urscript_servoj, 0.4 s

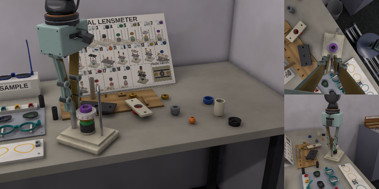R joints -31 39 114 0 28 -79, 630 357 112, 0 0 -100, -94 -34 0, 16. Torso joints 203. Base. Camera 194 -435 547, 61 67 -42, 74 -67 -1
servoj([-0.5376, 0.6801, 1.9839, -0.0030, 0.4807, -1.3791])
rq_move(232)
set_torso([0.203])
set_base([0.000, 0.000, 0.0000])

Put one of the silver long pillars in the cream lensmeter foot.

servoj([-0.5379, 0.6825, 1.9844, -0.0048, 0.4779, -1.3768])
rq_move(205)
set_base([0.000, 0.000, 0.0002])
